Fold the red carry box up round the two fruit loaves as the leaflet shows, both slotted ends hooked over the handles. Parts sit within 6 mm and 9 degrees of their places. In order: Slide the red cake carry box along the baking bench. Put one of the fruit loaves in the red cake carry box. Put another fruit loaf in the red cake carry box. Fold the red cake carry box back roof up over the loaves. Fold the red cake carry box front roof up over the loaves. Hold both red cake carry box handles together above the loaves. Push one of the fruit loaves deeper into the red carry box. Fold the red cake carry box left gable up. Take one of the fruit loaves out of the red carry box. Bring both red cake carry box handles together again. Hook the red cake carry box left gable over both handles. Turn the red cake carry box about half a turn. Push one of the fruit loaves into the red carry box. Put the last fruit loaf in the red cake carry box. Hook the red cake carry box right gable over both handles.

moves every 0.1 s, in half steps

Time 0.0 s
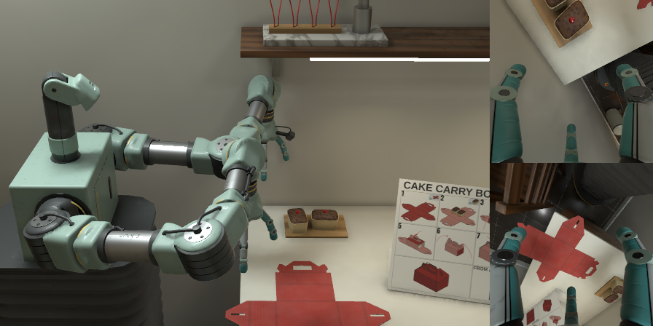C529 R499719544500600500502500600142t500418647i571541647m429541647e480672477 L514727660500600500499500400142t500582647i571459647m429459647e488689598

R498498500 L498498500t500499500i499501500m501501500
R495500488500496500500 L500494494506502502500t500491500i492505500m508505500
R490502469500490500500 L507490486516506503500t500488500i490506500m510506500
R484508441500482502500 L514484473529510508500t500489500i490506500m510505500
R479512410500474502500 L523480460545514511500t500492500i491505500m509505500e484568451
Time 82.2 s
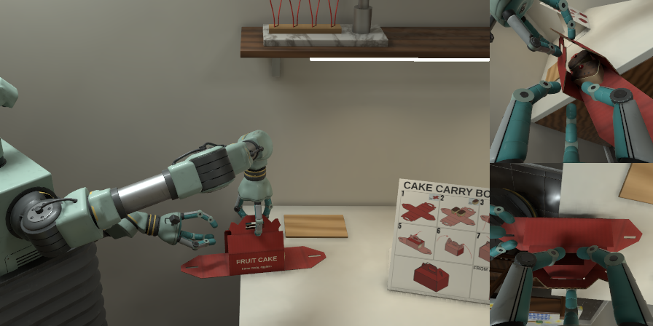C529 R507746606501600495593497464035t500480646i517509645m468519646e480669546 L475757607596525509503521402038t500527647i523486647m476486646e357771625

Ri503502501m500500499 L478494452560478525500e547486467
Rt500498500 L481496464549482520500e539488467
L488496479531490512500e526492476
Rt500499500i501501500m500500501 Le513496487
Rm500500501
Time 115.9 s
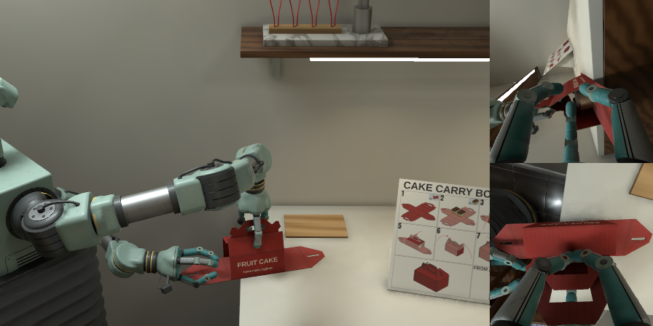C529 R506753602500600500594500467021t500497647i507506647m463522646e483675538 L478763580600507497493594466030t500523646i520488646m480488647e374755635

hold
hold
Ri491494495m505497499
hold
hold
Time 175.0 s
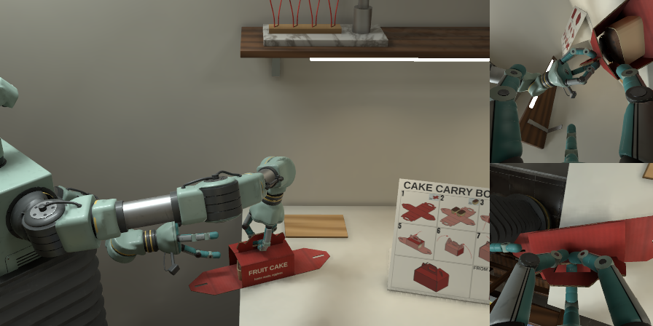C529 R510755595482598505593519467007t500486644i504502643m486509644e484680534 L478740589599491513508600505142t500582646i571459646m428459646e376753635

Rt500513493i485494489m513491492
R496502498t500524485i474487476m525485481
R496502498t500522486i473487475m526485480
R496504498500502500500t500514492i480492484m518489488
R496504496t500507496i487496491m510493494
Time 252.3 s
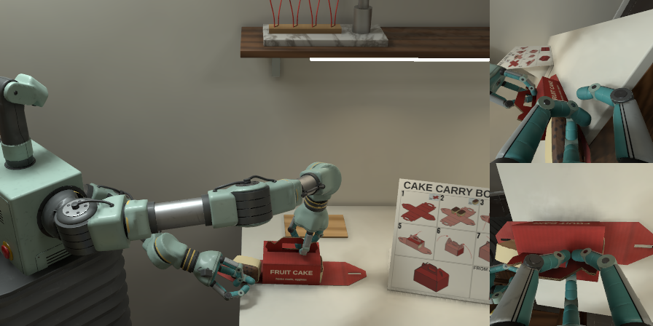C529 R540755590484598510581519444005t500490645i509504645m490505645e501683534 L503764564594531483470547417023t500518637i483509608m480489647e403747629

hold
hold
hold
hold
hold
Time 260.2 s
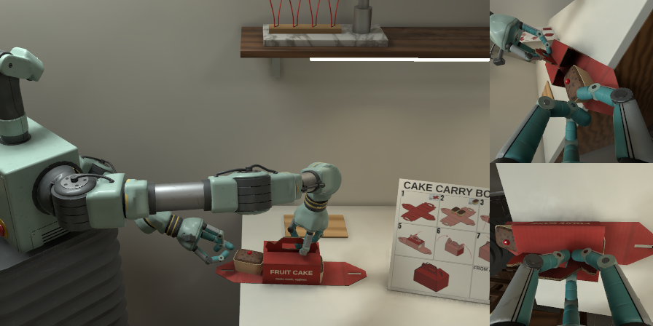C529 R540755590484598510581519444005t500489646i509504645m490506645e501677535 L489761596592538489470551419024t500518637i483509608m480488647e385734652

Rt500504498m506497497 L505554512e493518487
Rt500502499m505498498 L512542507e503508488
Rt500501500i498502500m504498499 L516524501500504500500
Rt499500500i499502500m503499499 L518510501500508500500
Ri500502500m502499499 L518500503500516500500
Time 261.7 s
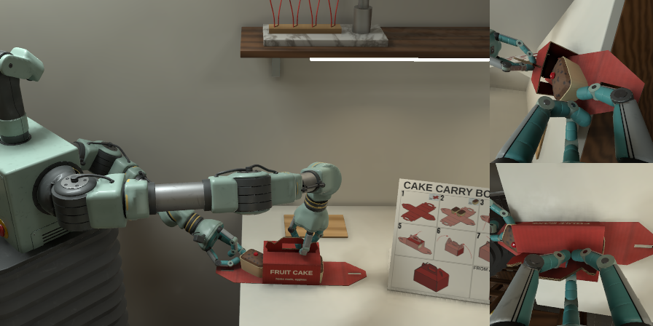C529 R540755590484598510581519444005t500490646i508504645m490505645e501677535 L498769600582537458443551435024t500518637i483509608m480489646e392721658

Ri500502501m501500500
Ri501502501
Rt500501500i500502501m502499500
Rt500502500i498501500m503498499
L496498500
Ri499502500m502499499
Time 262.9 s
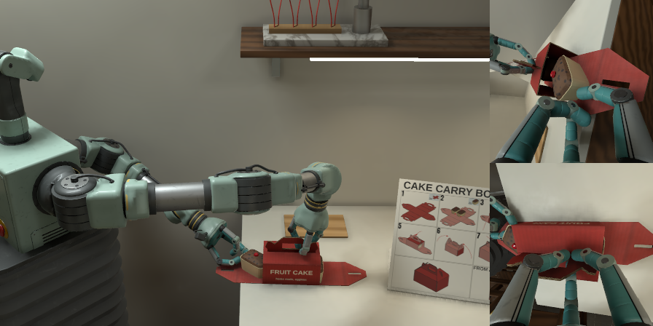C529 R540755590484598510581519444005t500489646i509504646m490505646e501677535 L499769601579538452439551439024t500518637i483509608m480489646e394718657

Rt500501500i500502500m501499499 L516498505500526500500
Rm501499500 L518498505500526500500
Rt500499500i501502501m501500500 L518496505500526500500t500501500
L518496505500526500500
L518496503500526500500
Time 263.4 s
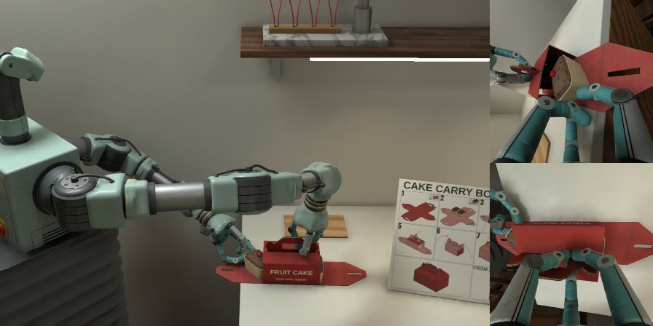C529 R540755590484598510581519444006t500489646i509504645m490505645e501677535 L503769601569537438429551451024t500518636i483509608m480489646e401714653

Rt500501500i500502501 L516498503500526500500
Rt500503499i498501500m503498499 L512496503500522500500
Ri497501499 L508494501500518500500
hold
Rt500501500i499502500m502499499
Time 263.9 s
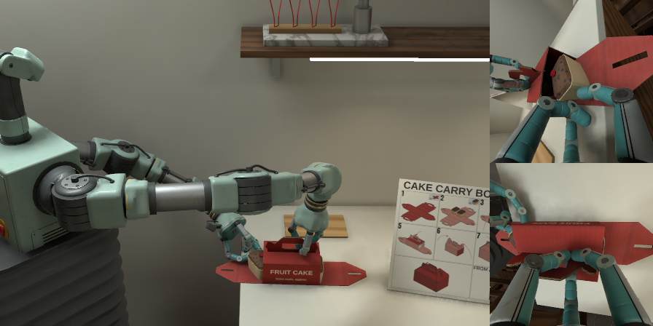C529 R540755590484598510581519444004t500490645i508504645m490505645e501677535 L506769602559538428422551463024t500518636i483509608m481489646e408714642

Rt500499500i500503501
Rm501500500
Ri501502501
hold
Rt500501500i500502500m502499499
Rt500502500i499502500m502498499
Rm503498499 L492496497
hold
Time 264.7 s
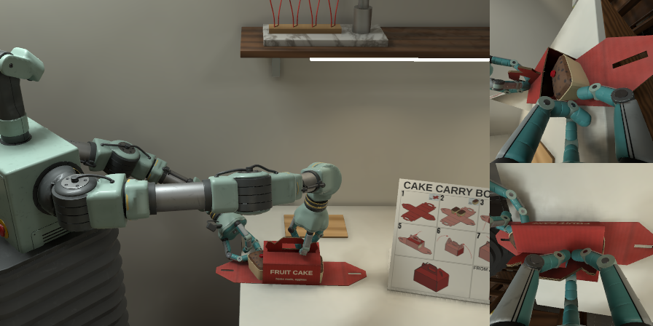C529 R540755590484598510581519444005t500490646i509504645m490505645e501677535 L506770602559538428422551463024t500518636i483509608m480489646e409714641

Rm502499499
Rt500500499i500502501m501499500 L494494500
Rt500499500
Rm500500501
Ri501502501
L492498499500496500500
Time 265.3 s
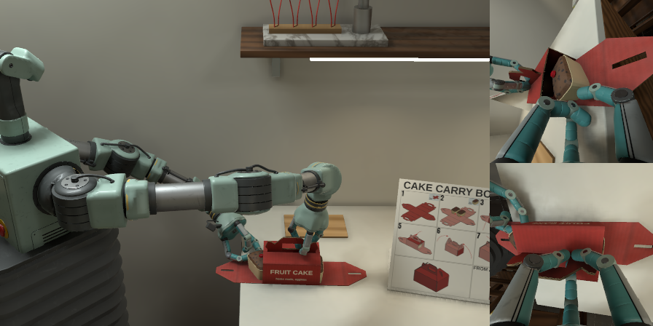C529 R540755590484598510581519444006t500489646i509504646m490505646e501677535 L506769602559538428422551463024t500518636i483509608m480489646e408713642

L488496503500488500500
L482496505500476500500
L474492502500462500500
Rm499501500 L468492498500450500500
L465490491500444500500
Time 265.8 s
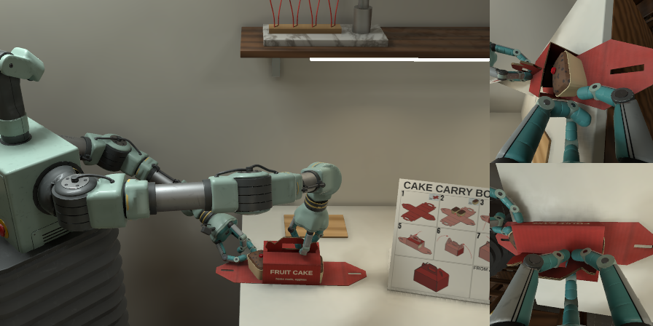C529 R540755590484598510581519444006t500489646i509504646m489506646e501677535 L502769602573538443432550446024t500518636i483509608m480489646e400714654

L465492487500440500500
L465492483500438498500e448566502
L465494481500436498500e455580479
Ri500501500m501500500 L470492478500436498500e465588453
L476494468500436498500e478596422
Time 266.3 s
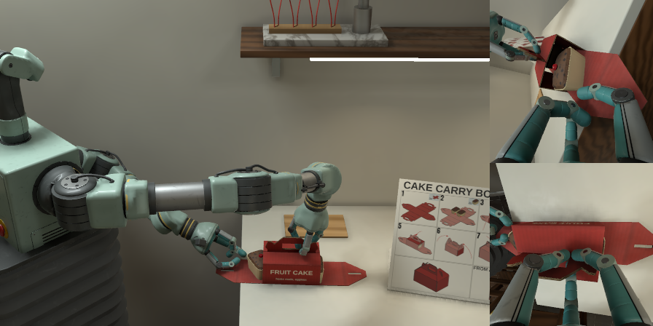C529 R540755590484598510581519444006t500489646i509504646m489506646e501677535 L497769600589538475458550424024t500518636i483509608m480489646e390727654

L485498455502436500500
Ri499501500 L494500445502440500500
L502500442502444500500
Rt500501500 L510500453500456500500
Rm501500500 L514500469500472498500
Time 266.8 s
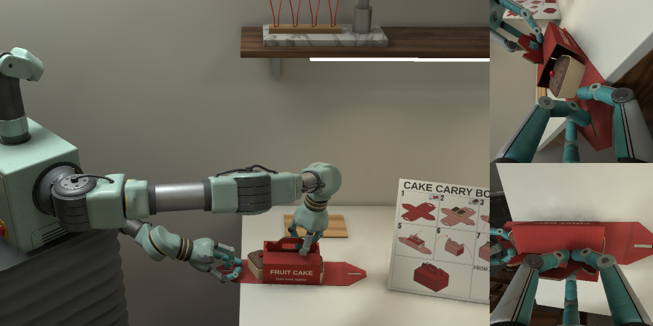C529 R540755590484598510581519444006t500489646i509504645m489506646e501677535 L497769590591538514492550414024t500518636i483509608m480489646e389744630

L519500487e524498454
Ri500501500 L522498500e525486482
Rt500499500 L524498506502498500500
Ri500502501 L523498512
Rm500501501 L521496512
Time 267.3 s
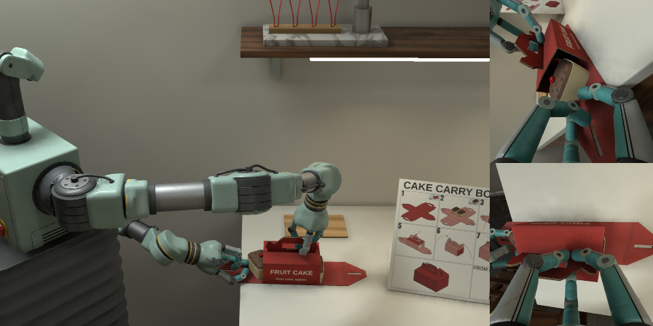C529 R540755590484598510581519444006t500488646i509504645m489506646e501677536 L502769590591537518496551414024t500518636i483509608m480489646e393744624

L521496514
Ri500501500m501500500 L521496514
L523496514
L523496510
Rm500501500 L521496508
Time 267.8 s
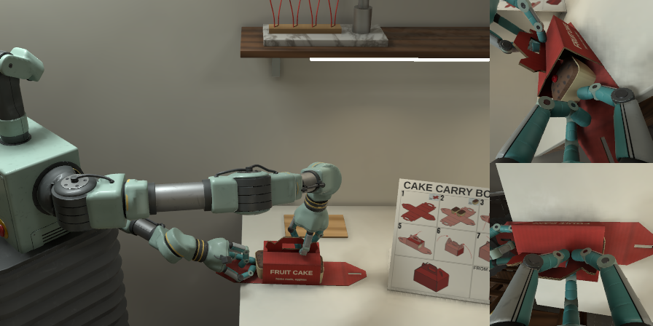C529 R540755590484598510581519444006t500488646i509504645m489506646e501677536 L507769593591538518496551414025t500518636i483509608m479489646e396741623

L522496506m501500500
Rt500501500i499501500m501500500 L522496502e525478492
L522496500
Rt500502499i498500499m502499499 L518498497
Ri499501500m502500500 L512498497
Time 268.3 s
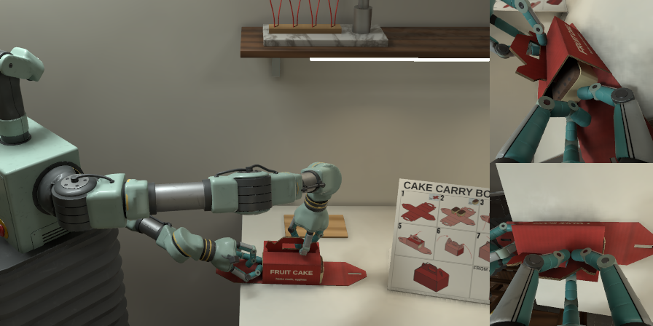C529 R540755590484598510581519444005t500489646i509504645m489505645e501677536 L512769593591537518496551414024t500518636i483509608m480489647e400738622

Rt500501500m501500500
Rt500499500
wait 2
Rt500501500
Rt500502499i498500499m502499499
Rt500503499i497500499m503499499 L500498500
Rt500502499
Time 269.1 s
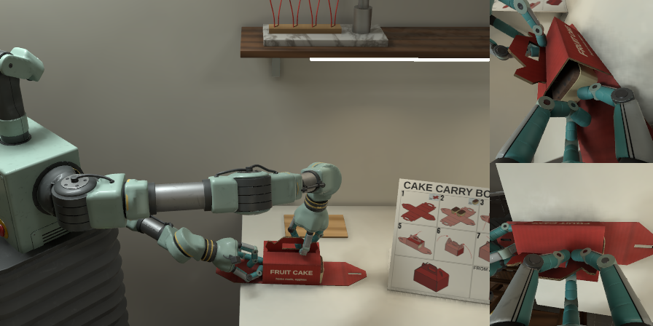C529 R540755590484598510581519444005t500489646i509503645m490505645e501677536 L512769593591538518496551414024t500518636i483509608m480489647e400737621

hold
Rt500501500i498501500
Rm502500499
Ri499501500
Rt500499500i499502500m501500500
Ri500502500
Ri501502501m500501500 L500496500500502498500
Ri500502501m501500500 L502496498500502496500
Rt500502500i498500500m502499500 L506496498500504494500
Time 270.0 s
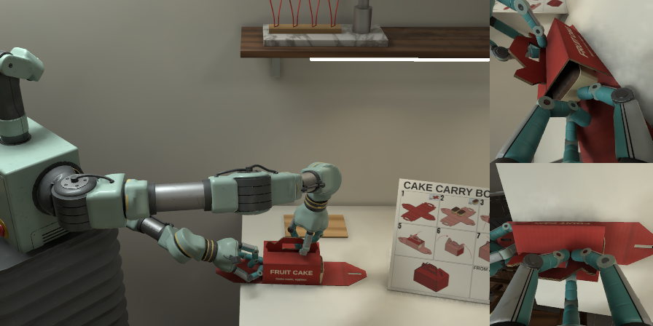C529 R540755590484598510581519444006t500488646i508504645m489506645e501677536 L513769593591536517496551414024t500518636i483509608m480489647e401737621

Rt500503499i497500499m504498499 L506496496501504492500
L508496497501504492500
Rt500501499i498500499m503499499 L506496496500504494500
Ri499501500m502500500 L506496496500504494500
Rt500500501m501500500 L506496496
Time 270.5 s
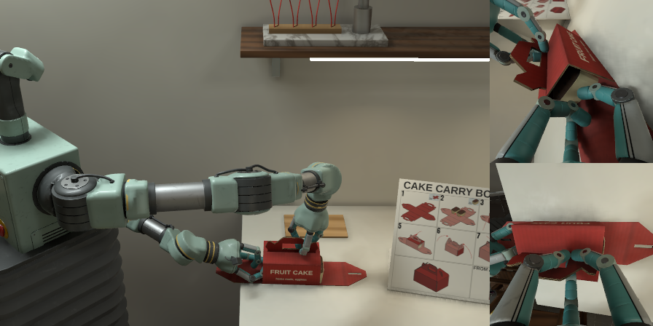C529 R540755590484598510581519444005t500489646i508503645m490505646e501677536 L515769592593532515496552414024t500519636i483509608m480489647e401737620

Ri500502500 L504496496500502496500
hold
Ri500502501m500501500
Rt500500499
Ri500502501
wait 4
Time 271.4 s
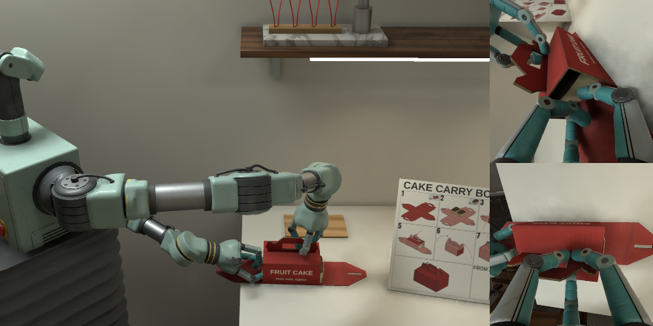C529 R540755590484598510581519444006t500489646i509504645m489506646e501677536 L516769592594531515496552414024t500519636i483509608m480489647e401737620

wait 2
L492496501
L482496501500498500500
R494502498 L452496500e465532517
R494504498 L418494502498500500500e435552533
L385496505496504500500e410562553
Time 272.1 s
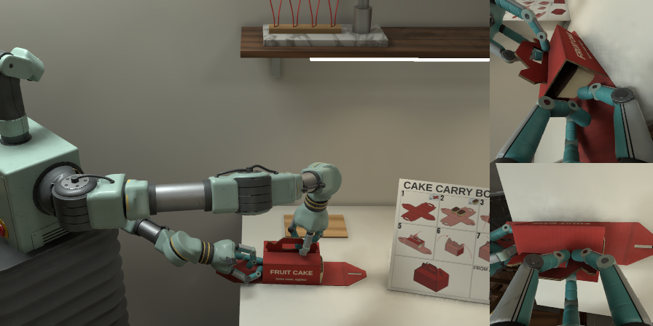C529 R540756590484598510581519444006t500489646i509504645m489506646e501677535 L510769592594531515496551414024t500519636i483509608m480489647e396741622

L365494508494508498500e397558566
L355494509494510498500e390550570
R496502500m500500501 L355500507494510498500e389542566
L373524504496508498500e400536551
L404552503498508498500e416530528
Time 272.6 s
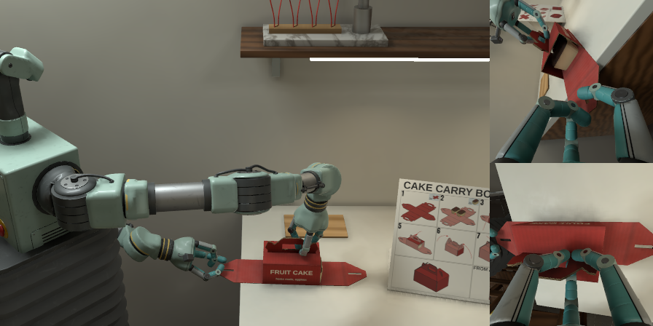C529 R540756590484598510581519444006t500489646i509504646m489506646e501677536 L482769593595531508492548413024t500519636i483509608m480489647e374752636

L458574501e446528492
L506572498e484520469
L544538495
L557492494
L546444498
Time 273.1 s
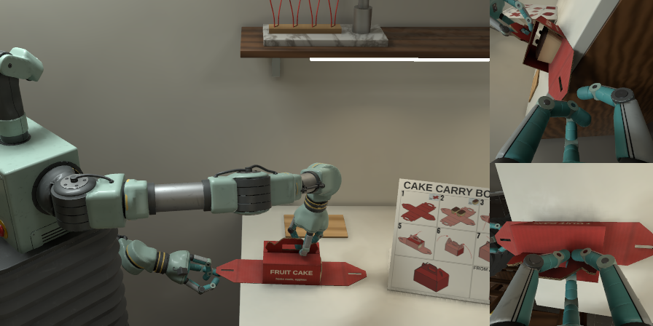C529 R540756590484598510581519444006t500489646i509504646m490506646e501677536 L482780593595530506490548413024t500519636i483509608m480489647e371755632

L528414500e541474515
L522398500i501500502e543470519
Rm499499500 L530394498e551464516
Rt500499500 L546406498e562460505
L562420497e571456495
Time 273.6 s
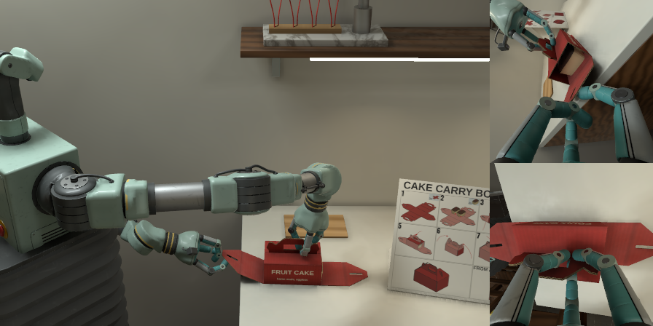C529 R540756590484598510581519444007t500489646i509505646m490507646e501677536 L489762593595530506490548413025t500519636i482510607m480489647e379749634

L571442495t500499499e571456489
Rt500501500i499500500m500499500 L569462495
Rt500502500i498499499m501498499 L564478497
Ri497499499m502498499 L558490496
Ri498499499 L548496496m500499500
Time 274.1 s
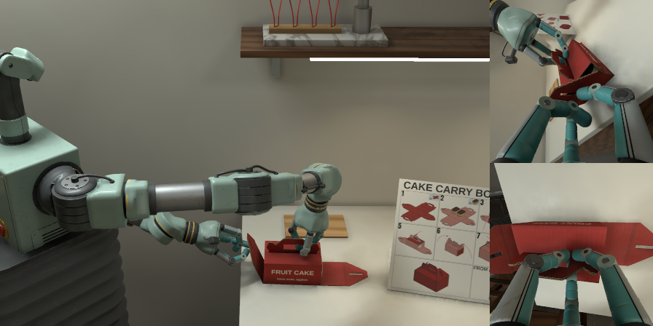C529 R540756590484598510581519444006t500489646i509505646m490507646e501677536 L504754592595531506490548413024t500518636i483510608m480489646e392742631

Ri499500500m501499500 L536500497t500500501
Ri499501500m500499500 L522500500m500499501
Rt500500499
Rt500499500 Lm500500501
Ri500501500 Lm500501500
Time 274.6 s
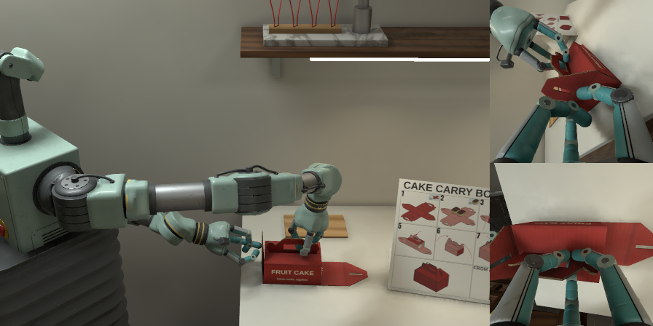C529 R540756590484598510581519444006t500489646i509504646m490507646e501677536 L509755591595531506490548413024t500518636i483510608m480488647e395740629

Rm499499500
Lm499502499
Rt500501500
Ri499500500m500499500 Lm498501499
Rm501498500 Lm499499500
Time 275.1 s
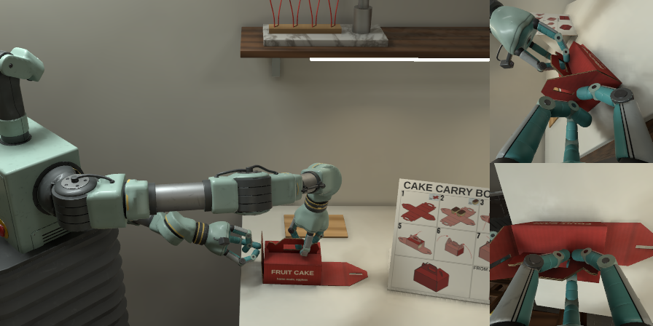C529 R540756590484598510581519444006t500489646i509504645m490507646e501677536 L509755591595531506490548413024t500518636i483510608m480490646e395740629

Lm499498500
Rm500499500 Lm500497501
Ri499501500 Lm502496501
Lm503497501
Lm504499500
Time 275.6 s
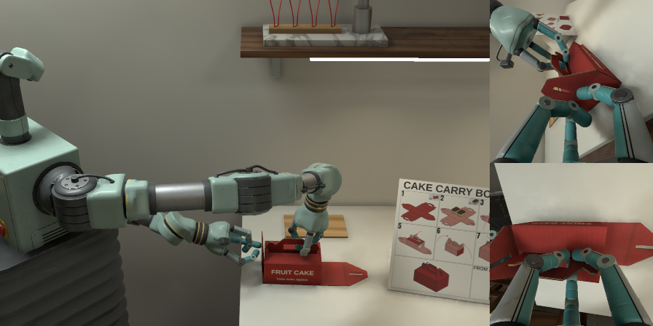C529 R540756590484598510581519444006t500489646i509504646m490507646e501677536 L509755591595531506490548413025t500518637i483510608m480487647e395740629

Lm503502500
Lm502504499
Ri500501500 Lm500505499
Lm498504499
Lm496503499
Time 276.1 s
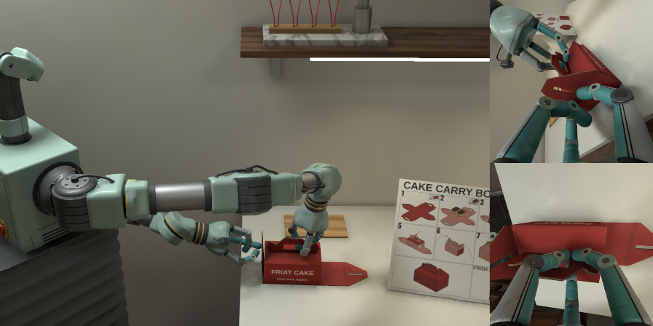C529 R540756590484598510581519444006t500489646i509504645m490507646e501677536 L509755591595531506490548413022t500518637i483510608m482491646e395740629

Rt500499500i500501501 Lm496501500
Lm496498501
Rm499500501 Lm497494502
Rm499499501 Lm498493502
Rt500501500 Lm500494501
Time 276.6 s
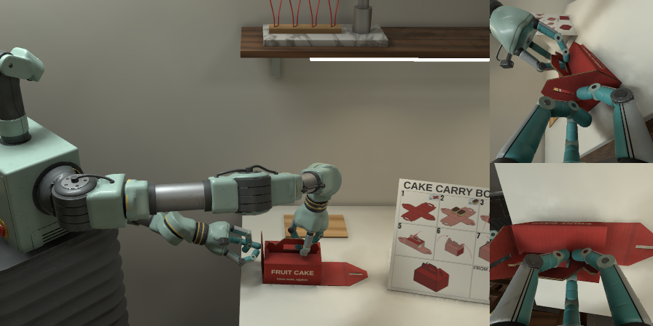C529 R540756590484598510581519444007t500488646i509504646m490507646e501677536 L509755591595531506490548413026t500518637i483510608m478488647e395740629

Lm503497500
Lm505500500
Lm505502499
Lm504505499
Lm502507498
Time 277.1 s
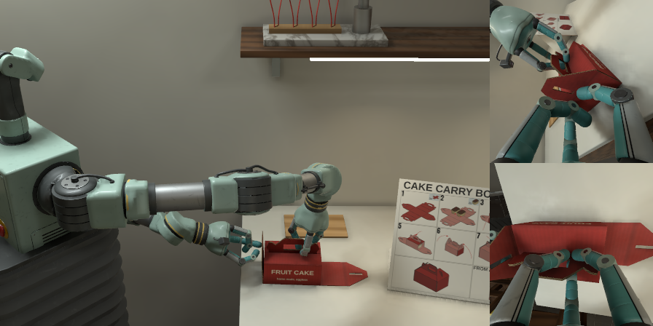C529 R540756590484598510581519444006t500489646i509504646m490507646e501677536 L509755591595531506490548413024t500518637i483510608m482487647e395740629

hold
Lm498504499
Lm496500500
Lm496498501
Lm497494501
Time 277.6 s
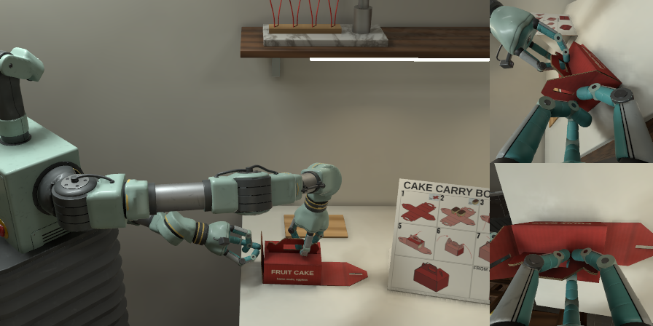C529 R540756590484598510581519444006t500489646i509504646m490507646e501677536 L509755591595531506490548413023t500518637i483510608m480492646e395740629

Lm497493502
Lm498493502
Rm499500500 Lm501495501
Lm503499500
Lm504503499
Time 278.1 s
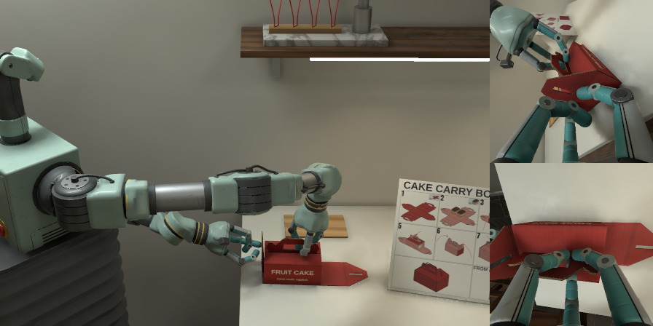C529 R540756590484598510581519444006t500489646i509504646m490507646e501677536 L509755591595531506490548413027t500518637i483510608m479484648e395740629

Lm503506499
Lm503507498
Lm502507498
hold
Lm499502500
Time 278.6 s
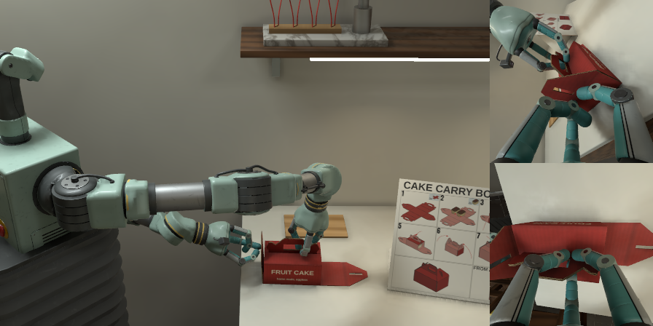C529 R540756590484598510581519444007t500489646i509504646m490507646e501677536 L509755591595531506490548413022t500518637i483510608m482493645e395740629

Lm498497501
Lm497493502
Lm497492502
Lm497492502
hold
